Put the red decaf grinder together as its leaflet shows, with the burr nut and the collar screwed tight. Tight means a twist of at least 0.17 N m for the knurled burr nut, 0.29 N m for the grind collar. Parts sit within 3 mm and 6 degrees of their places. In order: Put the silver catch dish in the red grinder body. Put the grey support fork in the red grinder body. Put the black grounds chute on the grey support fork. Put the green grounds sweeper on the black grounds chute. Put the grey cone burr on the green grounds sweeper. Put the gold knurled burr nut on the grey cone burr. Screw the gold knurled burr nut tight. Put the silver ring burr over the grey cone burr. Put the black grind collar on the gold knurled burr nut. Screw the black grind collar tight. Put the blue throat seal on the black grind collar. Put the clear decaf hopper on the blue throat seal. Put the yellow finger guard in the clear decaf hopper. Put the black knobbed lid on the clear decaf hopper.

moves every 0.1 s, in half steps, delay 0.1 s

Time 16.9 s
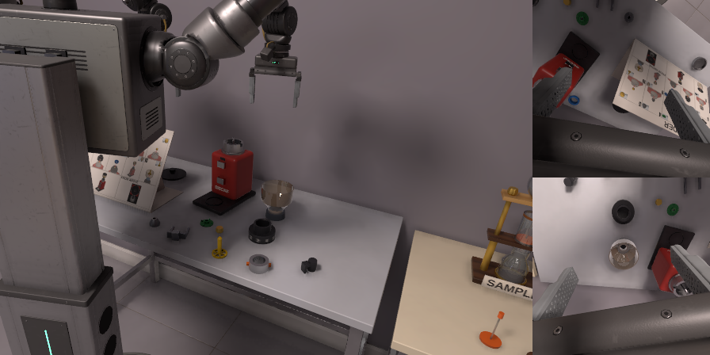C524 R511565517500600500401500512110e533467464 L424569543500600500401500512110e371462528

hold
R500494500 L500494500
R500480500e500482498 L500480500e500482500
R498464500e500464500 L500464500e500464500
R498458500e502456504 L498458500e502456502
R498464498e502462504 L498466498e502462502
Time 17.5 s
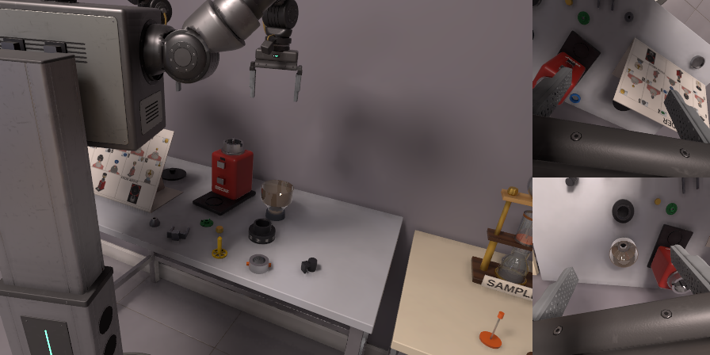C524 R511560517500600500401500512110e533464464 L425564543500600500401500512110e371458527

R500480500e502478502 L498480498e502478502
R500494500 L500494500
hold
hold
hold
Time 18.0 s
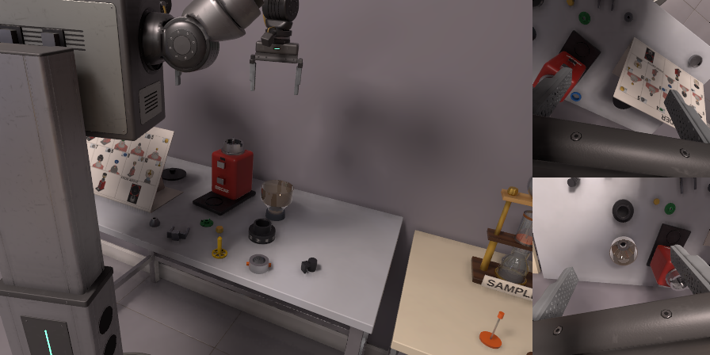C524 R511557517500600500401500512110e534459464 L424561543500600500401500512110e372453528

hold
Le494506510
Le486514526
Le483522536
Le487522534
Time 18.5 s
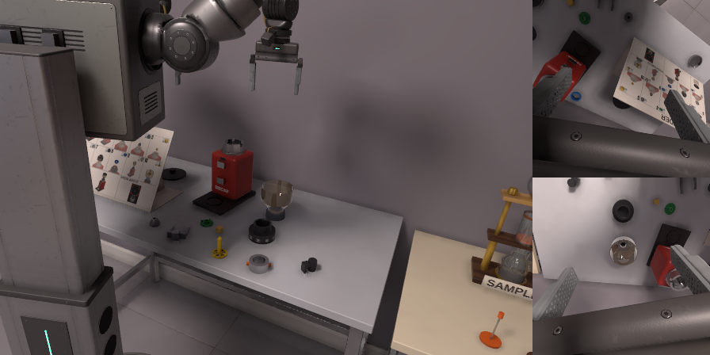C524 R511557516500600500401500512110e534459464 L424560543500600500401500512110e370454530

hold
hold
hold
hold
hold
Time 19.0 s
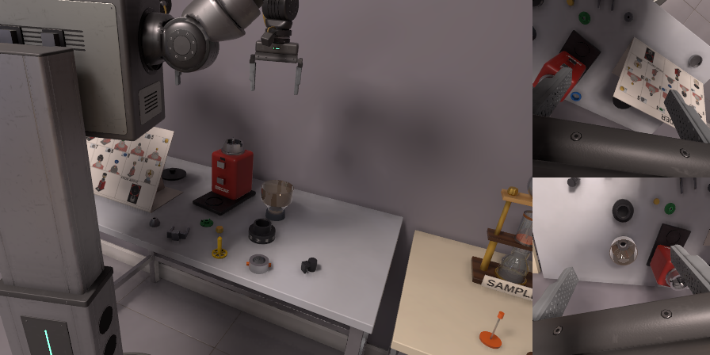C524 R511557516500600500401500512110e534459464 L424560543500600500401500512110e368457534

B499500499
B490500490
B477501475
B466501463
R502496478 B467501464
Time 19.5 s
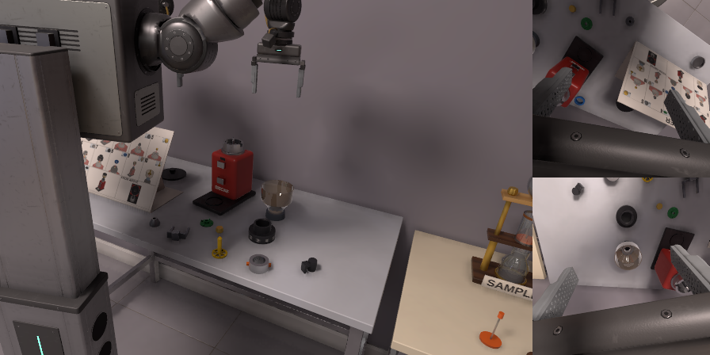C524 R513557508500600499401500517110e533459456 L428561538500600499401500517110e371457531

L502494482 B477501476
hold
R496502526 L496506524
hold
hold
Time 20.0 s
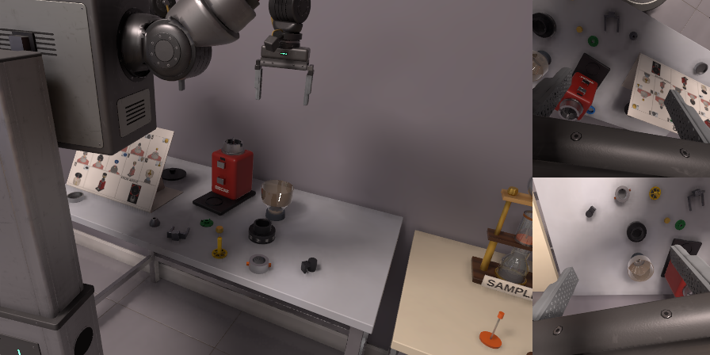C524 R515557490500600500402500522110e532459436 L432560525500600500402500522110e375457523

L500498492
R502496478
hold
hold
hold
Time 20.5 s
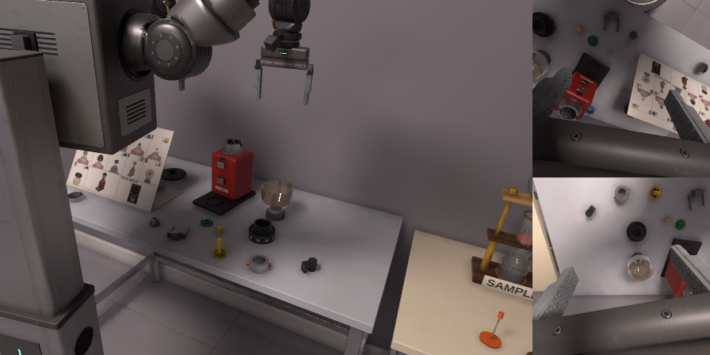C524 R515556489500600501402500522110e532459437 L432560524500600501402500522110e375457523

hold
L492508506
L484516500500498500500
L470536505498490500500
L458556515496480500494
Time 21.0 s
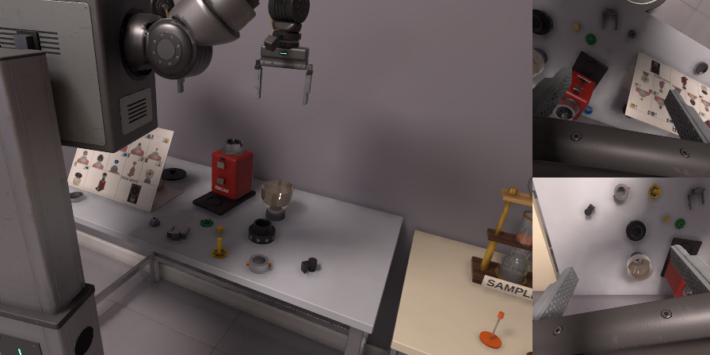C524 R515557491500600500402500522110e532459437 L429563527500600500402500521110e374458525

L444574525492470500500
L433582529488462500490
L424580525486458500500
L420574521488458500497
L418570517490458498500
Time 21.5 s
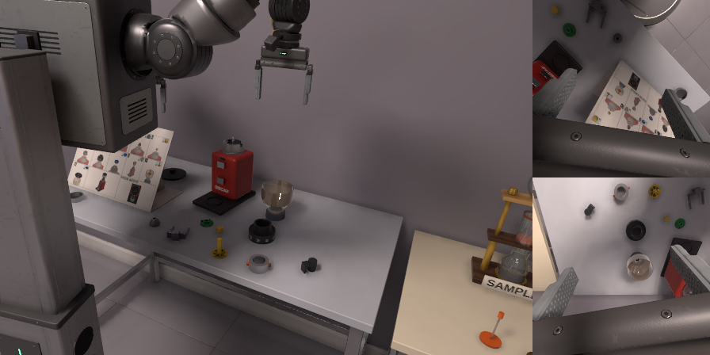C524 R515557492500600500402500522110e532459437 L414582533501600490400500490097e366470540

L416568518490458498497e405574568
L416564522488458496500e385592566
L414566526488458496497e377592554
L414566528490458494500e373594538
L414564526490458494497e368596522
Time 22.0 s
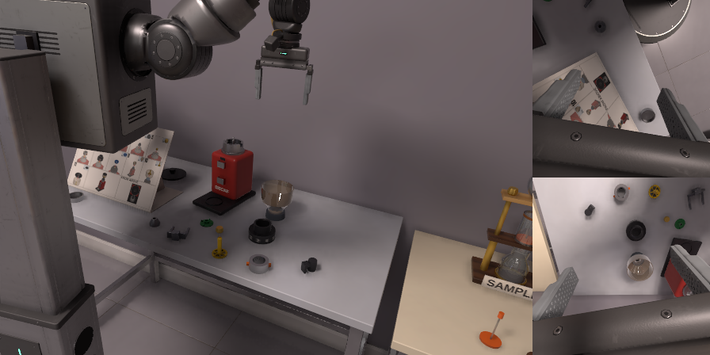C524 R515557491500600500402500522110e532459437 L392600539509598482411500454091e340490557

L416564526492456494500e360600509
L418566525492456492497e366598490
L422568527492458492500
L423572531492458492497
L425572535494458490500e393574462
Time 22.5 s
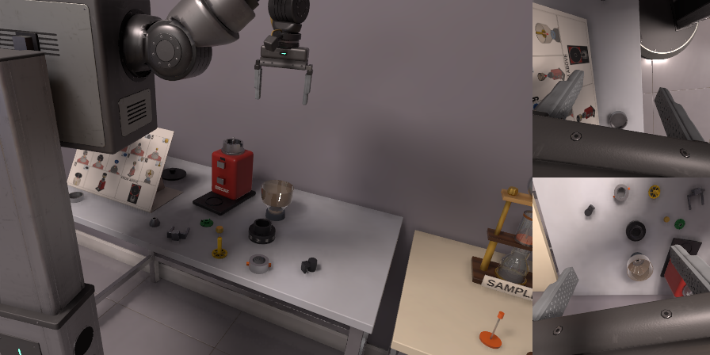C524 R515557491500600500402500522110e532459437 L371617546523595480435500424082e306515558

L425576533494456490497e401572454
L427574531496456488500e411570448
L427574531498456488496e417568441
L425574531498458488500e427558441
L425576531498458488497e441552445
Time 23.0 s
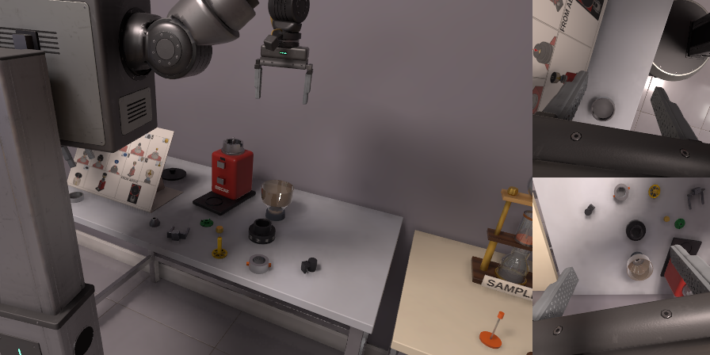C524 R515556491500600500402500522110e532458437 L351637555538592488470500405075e282532546

L425574531498456488500
L429572529500458488500
L434568527502464490500
L446558523502472492500
L464542517
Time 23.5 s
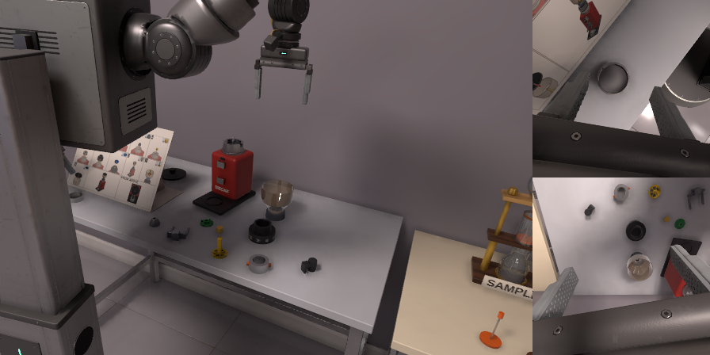C524 R515557491500600500402500522110e532459437 L333656562549587502504500400072e270545533

L480530508502494498500
L496514504
hold
hold
L500498500
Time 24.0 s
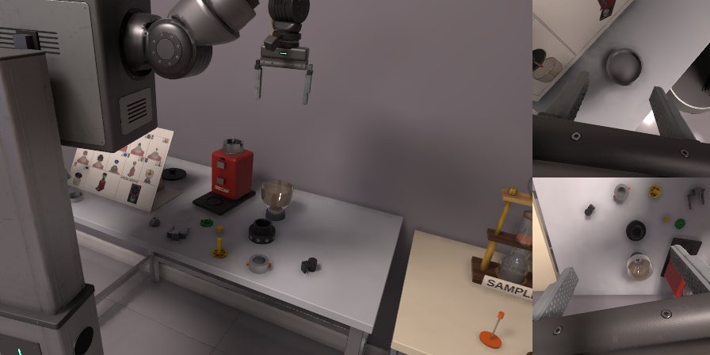C524 R515557491500600500402500522110e532459437 L329661564550586505509500400072e270549531

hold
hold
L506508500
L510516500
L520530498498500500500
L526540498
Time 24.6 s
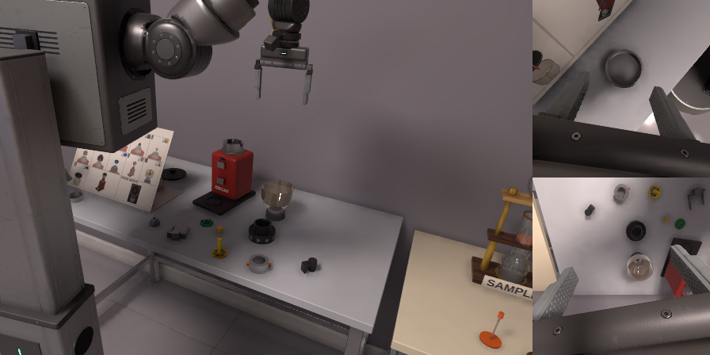C524 R515557491500600500402500522110e532459437 L330663564550586505509500400072e271551532

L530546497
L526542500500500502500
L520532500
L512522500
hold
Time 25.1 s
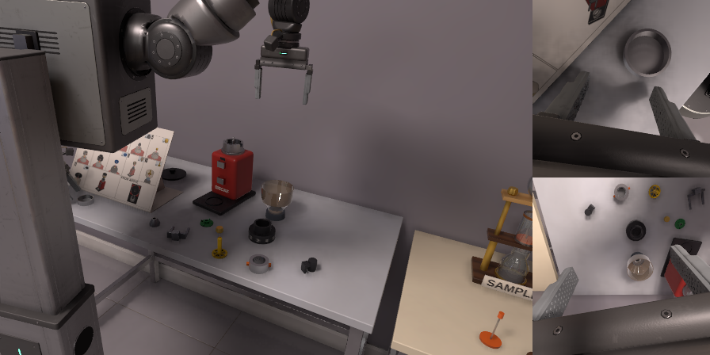C524 R515557491500600500402500522110e532459437 L337673563550587504509499400072e279559535

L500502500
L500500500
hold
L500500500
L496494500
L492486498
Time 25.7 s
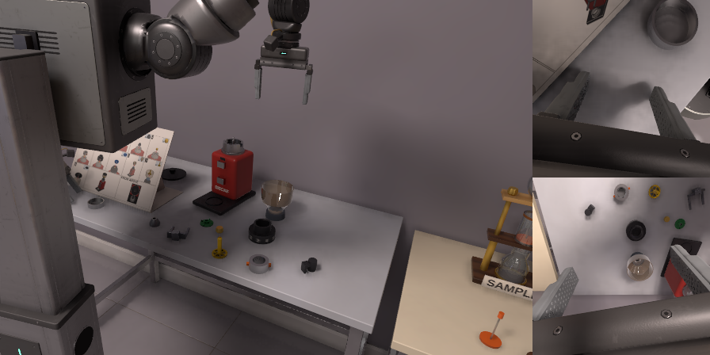C524 R515557491500600500402500522110e532459437 L337674563550587504509500400072e280560535

L492474496
L496462492
L512452486
L528450479
L540460475
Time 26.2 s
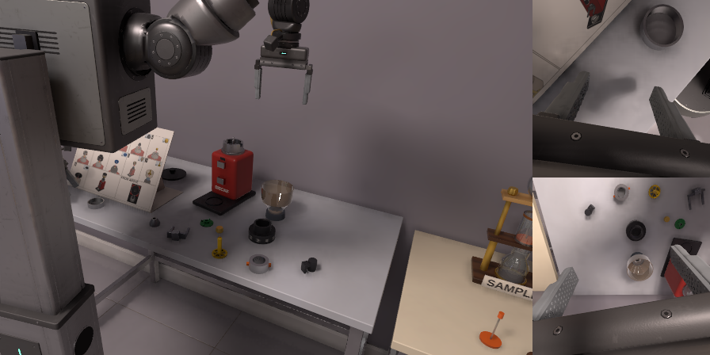C524 R515557491500600500402500522110e532459437 L337666562549587504509500400072e275554534

L542474475e500488506
L534488479500500498500e506496508
L522498488
hold
hold
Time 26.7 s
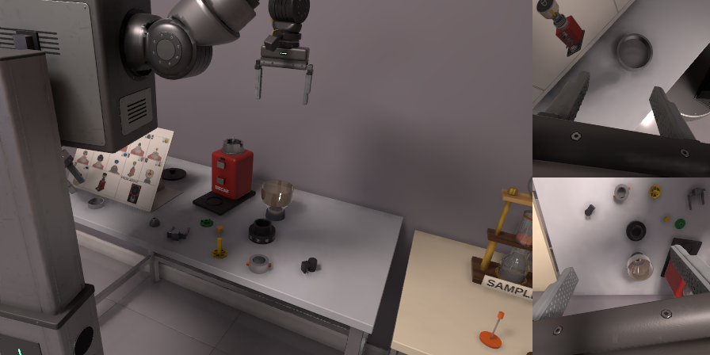C524 R515557491500600500402500522110e532459437 L345660556550586504509500400072e274552535

hold
hold
L510506498
L522514494
L540526489
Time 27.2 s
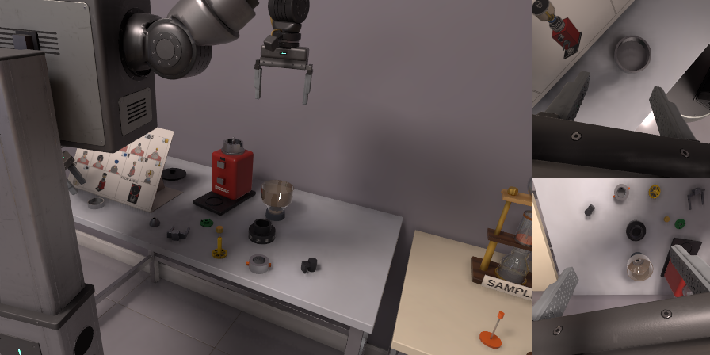C524 R515557491500600500402500522110e532459437 L347661556550586504509500400072e275552535

L552536489
L550542491500502502500
L542542493
L528536497
L518528500
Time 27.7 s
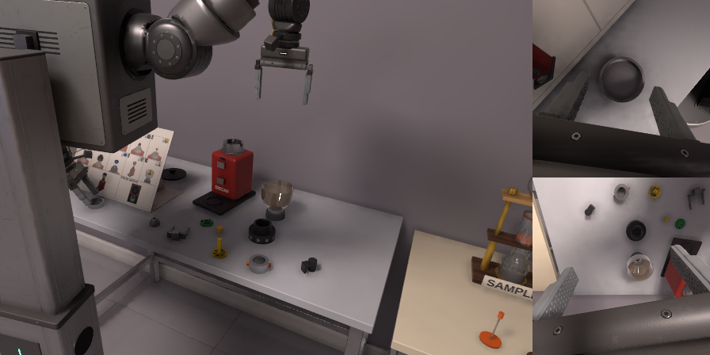C524 R515557491500600500402500522110e532459437 L358671554550587504508500400072e284561538

L508514502
hold
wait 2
L500500500500500500460
L500500500500500500460
L500500500500500500460
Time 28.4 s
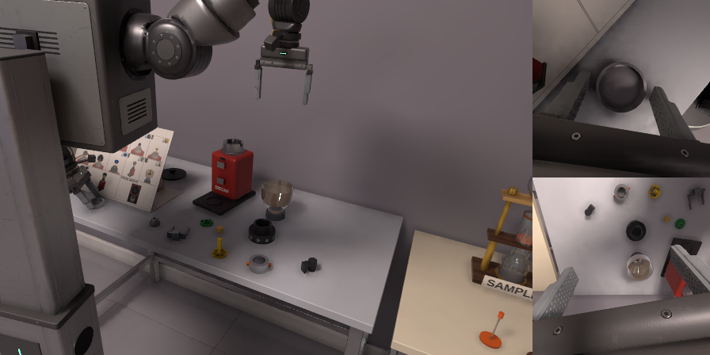C524 R515557491500600500402500522110e532459437 L360674554550587504508500400071e288564539

L500500498500500500460
L500500498500500500490
L498500500500500500490
L498500500500500500490
hold
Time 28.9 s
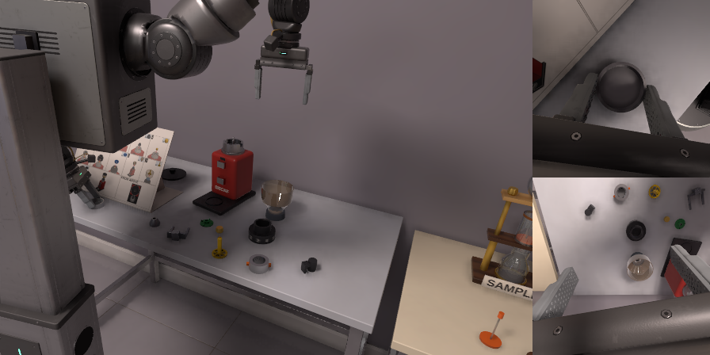C524 R515557491500600500402500522110e532459437 L359674554550587504508500400054e287564539

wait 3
L500488500
L502474500
L506450502
L512430502
L528412505
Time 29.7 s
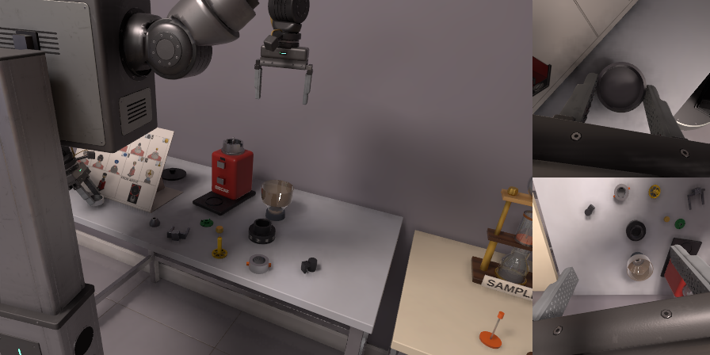C524 R515557491500600500402500522110e532459437 L360669554550587504508500400054e285561539

L542406505
L556404507500500500500e515450530
L566410507e527452536
L576414509500498500500e541458539
L578420509500496500500e549464539
